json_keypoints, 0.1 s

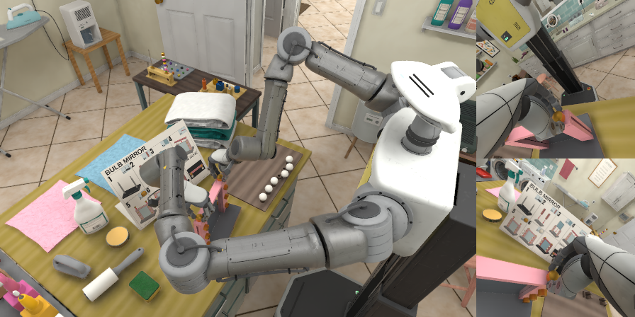R 597 51 233, 0 0 -100, 98 -20 0, 18, tips 16 32 134, 27 66 135, 6 68 135, -11 46 60. L 565 236 233, 0 0 -100, 91 42 0, 18, tips 16 -33 134, 26 -69 135, 6 -67 135, -11 -47 60. Base. Camera 157 669 1120, 35 -60 -72, -87 -50 -1
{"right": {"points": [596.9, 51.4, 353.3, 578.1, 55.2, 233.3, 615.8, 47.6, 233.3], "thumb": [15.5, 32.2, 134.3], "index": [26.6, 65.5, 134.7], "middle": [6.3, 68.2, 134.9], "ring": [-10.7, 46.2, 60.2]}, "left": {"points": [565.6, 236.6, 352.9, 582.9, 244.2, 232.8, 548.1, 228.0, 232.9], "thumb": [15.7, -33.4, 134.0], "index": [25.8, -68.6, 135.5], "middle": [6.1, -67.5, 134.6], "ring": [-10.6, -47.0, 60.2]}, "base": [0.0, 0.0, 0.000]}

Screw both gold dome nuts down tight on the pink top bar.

{"right": {"points": [597.1, 50.9, 355.3, 578.2, 54.6, 235.3, 615.8, 46.8, 235.3], "thumb": [15.9, 33.1, 134.1], "index": [26.5, 66.2, 135.0], "middle": [6.5, 69.0, 134.9], "ring": [-10.7, 45.9, 60.4]}, "left": {"points": [564.6, 236.4, 355.7, 582.5, 244.1, 235.8, 548.1, 228.4, 235.6], "thumb": [15.9, -33.6, 134.0], "index": [24.8, -69.6, 135.5], "middle": [6.3, -67.3, 134.3], "ring": [-10.6, -46.2, 60.5]}, "base": [0.1, 0.0, 0.000]}
